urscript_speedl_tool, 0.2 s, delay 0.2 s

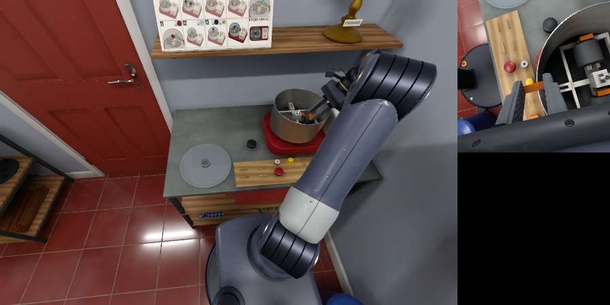R 336 484 525, -51 86 -5, -8 1 100, 27. Base. Camera 773, 0 82 57, 100 0 0

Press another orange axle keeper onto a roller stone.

speedl(in_tool([-0.015, 0.124, 0.058, -0.02, -0.01, 0.02]), a=5)
rq_move(218)
set_base([0.000, 0.000, 0.00])
